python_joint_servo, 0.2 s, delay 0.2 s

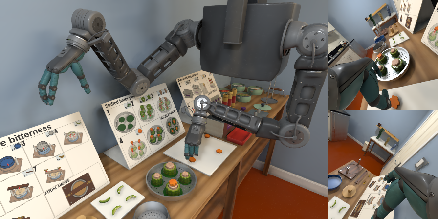R joints 45 20 -11 100 21 -104 14, 621 -265 1224, 0 0 -100, 100 0 0, 96, tips 15 -12 123, 21 106 124, 4 106 125, -13 107 122. L joints 1 6 -73 109 -36 -102 83, 258 -60 899, 1 1 -100, -95 -31 -1, 26, tips 16 -18 107, 16 -75 108, 6 -43 74, -10 -41 66. Torso joints 494. Camera 888 315 1427, -71 -58 -40, -63 77 0
right.servo_j([0.781, 0.345, -0.188, 1.750, 0.374, -1.808, 0.243])
right.gripper.move(0.096)
right.move_thumb(0.015, -0.012, 0.123)
right.move_index(0.021, 0.106, 0.124)
right.move_middle(0.004, 0.106, 0.125)
right.move_ring(-0.013, 0.107, 0.122)
left.servo_j([0.019, 0.112, -1.282, 1.905, -0.625, -1.782, 1.454])
left.gripper.move(0.026)
left.move_thumb(0.016, -0.018, 0.107)
left.move_index(0.016, -0.075, 0.108)
left.move_middle(0.006, -0.043, 0.074)
left.move_ring(-0.010, -0.041, 0.066)
torso.move(0.494)

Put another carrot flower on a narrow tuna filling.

right.servo_j([0.780, 0.345, -0.189, 1.750, 0.373, -1.807, 0.243])
left.servo_j([-0.015, 0.156, -1.350, 1.862, -0.630, -1.681, 1.487])
left.move_middle(0.006, -0.044, 0.074)
left.move_ring(-0.010, -0.040, 0.065)
